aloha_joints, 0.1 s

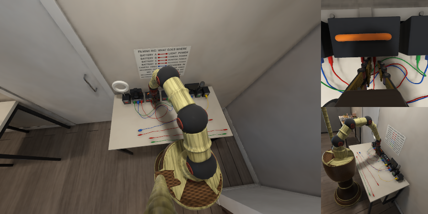R joints -16 45 34 70 -2 30 17, 658 179 58, 3 -1 -100, 2 -100 1, 20. Torso joints 378. Base. Head -6 61. Camera 48 188 1051, 48 -5 -88, -11 -99 0
[-0.284, 0.786, 0.585, 1.217, -0.031, 0.521, 0.294, 0.15, 0.378, 0.000, 0.000, 0.000, -0.109, 1.065]

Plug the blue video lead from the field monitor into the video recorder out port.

[-0.306, 0.711, 0.611, 1.290, -0.020, 0.497, 0.204, 0.22, 0.378, 0.000, 0.000, 0.000, -0.109, 1.065]
